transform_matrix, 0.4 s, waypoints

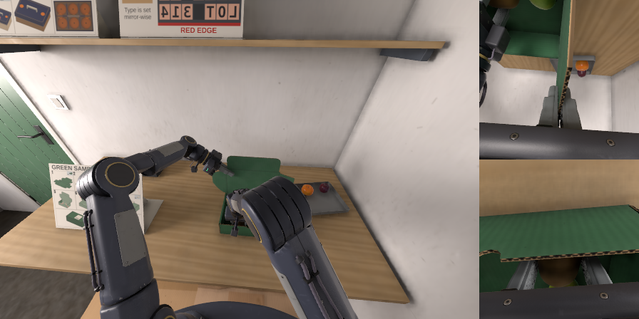R 461 54 877, 21 0 -98, -1 100 0, 49. L 581 104 1071, 0 -82 -58, 100 0 0, 3. Base. Camera 53 17 1557, 79 7 -61, 10 -100 1
right matrix: -0.978 -0.010 0.207 0.461 -0.010 1.000 -0.001 0.054 -0.207 -0.003 -0.978 0.877; gripper: 0.049
left matrix: -0.002 1.000 0.002 0.581 0.575 0.003 -0.818 0.104 -0.818 -0.001 -0.575 1.071; gripper: 0.003
base: 0.000 0.000 0.000

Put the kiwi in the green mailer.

right matrix: -0.978 -0.010 0.208 0.463 -0.010 1.000 0.000 0.054 -0.208 -0.002 -0.978 0.870; gripper: 0.065
left matrix: -0.001 1.000 0.001 0.581 0.574 0.001 -0.819 0.104 -0.819 0.000 -0.574 1.071; gripper: 0.004
